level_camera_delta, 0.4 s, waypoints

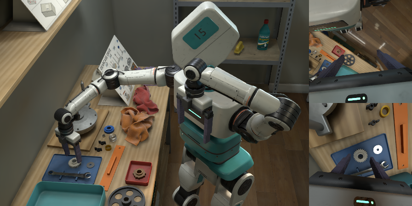R -456 1273 1254, 0 100 0, 80 0 -60, 76. L 107 882 990, 0 100 0, 60 0 -80, 128. Base. Camera 1330, -3 61 80, 100 4 0

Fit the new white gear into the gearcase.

R500538499500500500500 L500500500 B500500500
